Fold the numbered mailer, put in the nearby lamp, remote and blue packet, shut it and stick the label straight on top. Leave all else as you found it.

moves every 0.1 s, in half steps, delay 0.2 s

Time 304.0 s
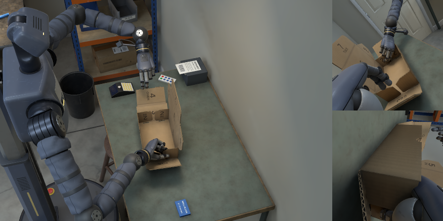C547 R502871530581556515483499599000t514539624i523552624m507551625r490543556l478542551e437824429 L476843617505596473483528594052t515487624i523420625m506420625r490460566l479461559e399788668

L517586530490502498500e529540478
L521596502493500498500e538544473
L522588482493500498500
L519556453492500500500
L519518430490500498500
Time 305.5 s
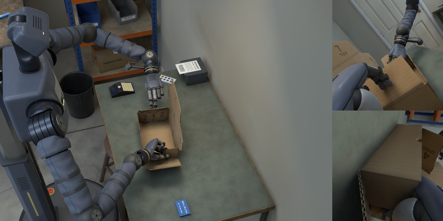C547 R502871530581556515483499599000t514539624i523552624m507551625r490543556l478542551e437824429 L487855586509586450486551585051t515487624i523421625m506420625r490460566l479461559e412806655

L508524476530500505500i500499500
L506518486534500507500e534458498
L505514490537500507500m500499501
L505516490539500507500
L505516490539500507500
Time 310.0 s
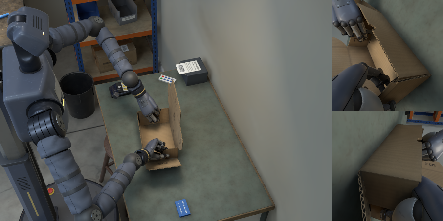C547 R502871530581556515483499599000t514539624i523552624m507551625r490543556l478542551e437824429 L488868585545584530472481594019t515463623i523428625m506430624r491460561l479460555e421794655

Lr500499497l500500498
Ll500499498
Lr500499498
Lr499499499l500499499
hold
hold
Lr500499499l500499499
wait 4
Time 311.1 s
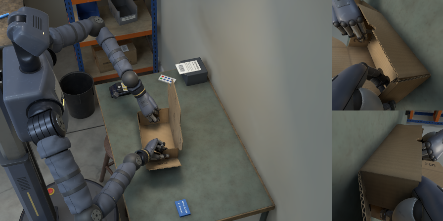C547 R502871530581556515483499599000t514539624i523552624m507551625r490543556l478542551e437824429 L488868585545584530472481594018t514463623i523429624m506431624r490457556l478458550e421794655

hold
hold
Lr500499500
hold
hold
Lt504473487
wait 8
L503498494493506498500t503481492i500504499m500508497
L502496496485512498500t502486495i500501500m500505498r500499499
L501496499479514498500t502490497i500499500m500503499
L500496500473516498500t501493498i500498500m500501500
L500494500472518496500t501495499i501498500m501499500
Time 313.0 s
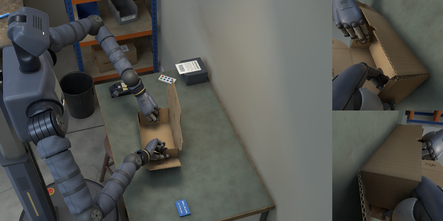C547 R502871530581556515483499599000t514539624i523552624m507551625r490543556l478542551e437824429 L488868585547586522477488596018t515463623i523428625m506431624r490457556l478458550e419792657

L500494497472518496500t501496499i501498500e523428501
L502496493477512496500t501495499i501500500m500501500e560398477
Re490512504 L508494503485506495500m500501500l500500501
L508496509489504497500t500494498i500501500r500501501
L505498506497500500500
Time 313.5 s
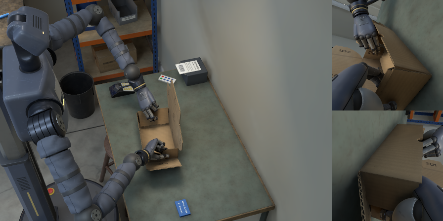C547 R502871530581556514483499599000t514539624i523552624m507551625r490543556l478542551e436824429 L488866584551586496490511599024t515466624i524425625m506430624r490457555l478458550e427772655

Re489510502 L502502493507498504500t499496499m500501500r500501501l501501501e474538522
L500506492515494505500r500500501l501501501e445588538
L504506496523486504500t499496499e444606528
L507506499528482504500t500494498r500500501l500500501
L507506496530482505500t500495499
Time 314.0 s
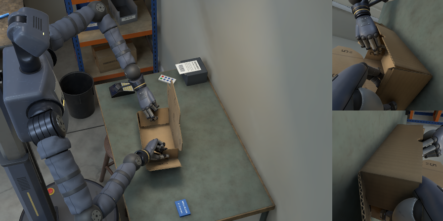C547 R502871530581556514483499599000t514539624i523552625m507551625r490543556l478542551e437824429 L488867584550587501487506599024t515466624i524425625m506430624r490457557l478459552e420783658

L506506495528484504500
L506508495524486502500
L504508496518490502500r500500501
L504506499510494502500l501500501
hold
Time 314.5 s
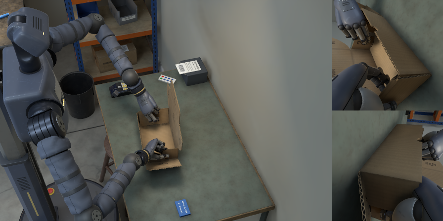C547 R502871530581556514483499599000t514539624i523552625m507551625r490543556l478542551e437825429 L488868584545584529473482595022t515465624i524425625m506429625r490458558l478459553e423792655

hold
Lt500493498i499502500m500502500r500501500
Lt501483494i499507499m500507498
Lt503473488i498512498m499513496
Lt503470486i499513497m499515495r499499498l500500499
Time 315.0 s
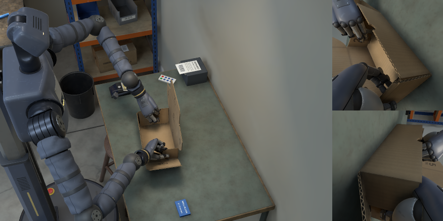C547 R502871530581556514483499599000t514539624i523552625m507551625r490543556l478542551e437825429 L488868584545584532472479594021t515464624i524427625m506429625r490458559l479459553e423792654

Li499512497m499515495l500500498
Lm500515495
Lr500499498l500499499
Ll500499499
hold
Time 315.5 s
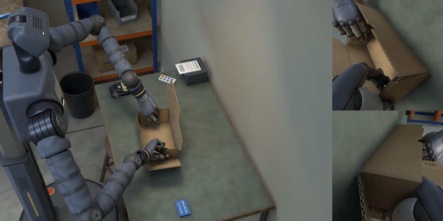C547 R502871530581556514483499599000t514539624i523552625m507551625r490543556l478542551e437825429 L488868585544584532471479594015t514461623i523430624m506431625r490457557l478459552e423792654

hold
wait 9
L503500497492506500500t503480492i499506499m499511496
L501498499483512499500t502486495i500503500m500508497
L501496501476514498500t502490497i500501500m500506498
L501496501473516498500t501493498i500501500m500504498
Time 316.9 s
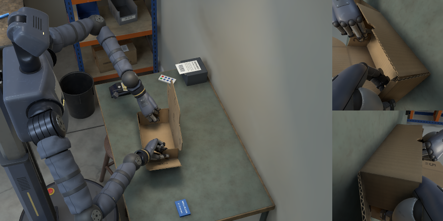C547 R502871530581556514483499599000t514539624i523552625m507551625r490543556l478542551e437825429 L488868585546585528474483595015t514461623i523430624m506432625r490457556l478458551e421791656

L500496500472518496500t501494498i500499500m500502499
L500496497472518496500t501497499i500498500m500501500
L501496499476514495500t501497499m500499500
L507494504482508495500t500496499r500501501l501501501e564400460
L508496506490504498500e545432466
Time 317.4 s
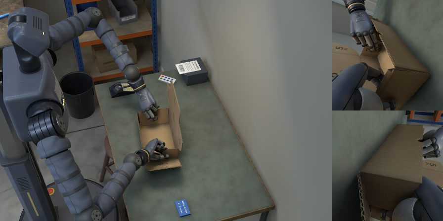C547 R502871530581556514483499599000t514539624i523552625m507551625r490543556l478542551e437825429 L488867584550586499488507599019t515464624i523428625m506432625r490457556l478458551e424777657

L504500499501500501500t499495499i500501500m500502500e504494499
L499506493511496503500r500500501l500500501e458564531
L500508494520490506500m500502500e439600538
L506506500527484505500e454596518
R504520493500500497500 L507506499528482504500t500494498i500501500
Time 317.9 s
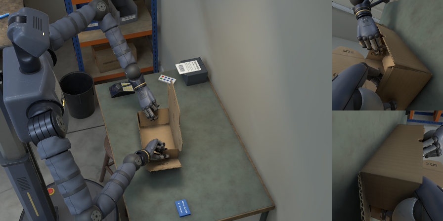C547 R502871530581556514483499599000t514539624i523552625m507551625r490543556l478542551e436825429 L488867584550586499489508599021t515465625i524427625m506431625r490458557l478459552e422780658

L507506496528482504500
L506508495525484504500i500501500r500500501
L507508496523486504500l501500501
L506506497515490502500
L504506499
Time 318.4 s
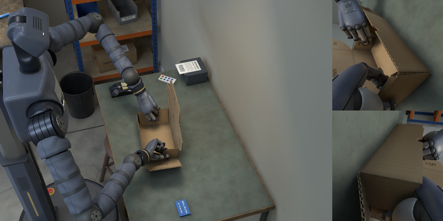C547 R502871530582556514483499599000t514539624i523552625m507551625r490543556l478542551e436825429 L488867584545585527474484595018t515463624i524428625m506431625r490458558l478459553e422792655

hold
hold
Lt500493498i500502500m500504499l500501500
Lt501483494i499507499m500508498
Lt503472487i499513497m499514495
